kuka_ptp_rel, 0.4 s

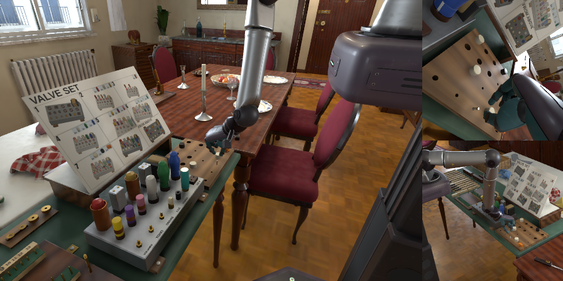R joints 35 92 11 96 2 -49 -48, 458 -178 76, -1 -34 -94, 100 -2 0, 5, tips 15 32 124, 16 61 126, 6 44 75, -10 41 65, -21 39 59. Torso joints 972. Base. Camera 183 541 558, 34 -81 -49, -92 -40 2

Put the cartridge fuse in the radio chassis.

PTP_REL {A1 0.72, A2 0.62, A3 0.50, A4 -0.57, A5 -0.19, A6 0.13, A7 -1.08}
GRIP(4.9)
SET_torso({t1 -4.2})
